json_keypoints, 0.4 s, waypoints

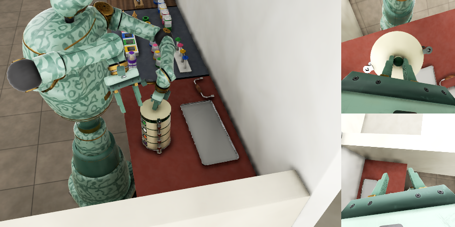R 405 -273 1353, 43 -37 -82, -65 -76 0, 54. L 368 57 1046, -24 1 -97, -2 100 1, 25. Base. Camera 777 -999 2134, -21 67 -71, 95 32 2
{"right": {"points": [353.2, -228.8, 1452.1, 429.2, -244.5, 1353.3, 381.0, -301.0, 1353.1]}, "left": {"points": [397.5, 55.9, 1162.0, 368.0, 79.1, 1045.8, 368.9, 34.6, 1045.2]}, "base": [0.0, 0.0, 0.000]}

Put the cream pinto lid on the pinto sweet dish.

{"right": {"points": [353.1, -228.7, 1452.1, 429.1, -244.4, 1353.3, 380.9, -300.9, 1353.1]}, "left": {"points": [397.0, 56.6, 1153.0, 367.0, 67.0, 1036.8, 367.4, 47.0, 1036.7]}}
